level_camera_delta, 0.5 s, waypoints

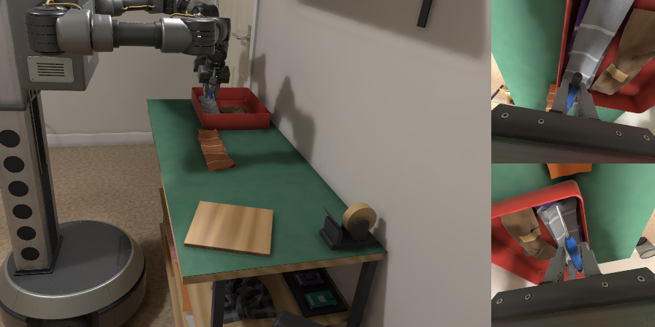R -93 479 1551, -10 91 41, -97 0 -24, 26. L -106 483 1602, 7 96 -29, 97 0 25, 16. Base. Camera 608, 4 44 90, 100 -8 0

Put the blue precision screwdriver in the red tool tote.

R500494496500499501508 L500500500501500500492 B500500500
